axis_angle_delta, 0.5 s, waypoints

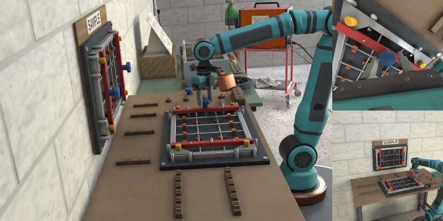R 461 65 86, 0 0 -100, -64 -77 0, 54. Camera 380 1728 663, 14 -93 -34, -99 -12 -8

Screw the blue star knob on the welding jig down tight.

position: 0.0 0.1 0.0; gripper: 0.1
